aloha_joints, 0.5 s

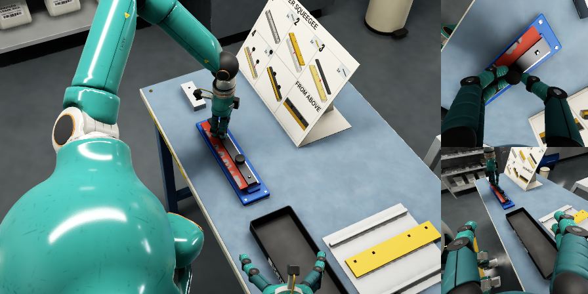R joints 29 31 -3 143 76 -82 80, 335 -46 242, 24 86 -45, 96 -26 1, 126, tips 0 -75 146, 12 74 147, -12 74 147. L joints -38 129 13 110 -68 43 78, 338 458 73, 0 1 -100, 54 84 1, 18, tips 0 18 146, 12 -18 147, -12 -17 147. Torso joints 473. Base. Camera 114 -440 1120, 15 62 -77, 97 -23 1
[-0.657, 2.250, 0.220, 1.926, -1.185, 0.748, 1.356, 0.15, 0.000, 0.018, 0.146, 0.012, -0.018, 0.147, -0.012, -0.017, 0.147, 0.513, 0.549, -0.056, 2.494, 1.331, -1.430, 1.392, 1.00, 0.000, -0.075, 0.146, 0.012, 0.074, 0.147, -0.012, 0.074, 0.147, 0.473, 0.000, 0.000, 0.000]

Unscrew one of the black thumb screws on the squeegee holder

[-0.596, 2.336, 0.097, 1.932, -1.074, 0.668, 2.396, 0.03, 0.000, 0.005, 0.141, 0.012, -0.009, 0.143, -0.012, -0.009, 0.144, 0.517, 0.549, -0.056, 2.498, 1.330, -1.431, 1.397, 1.00, 0.000, -0.075, 0.146, 0.012, 0.074, 0.147, -0.012, 0.074, 0.147, 0.472, 0.000, 0.000, 0.000]
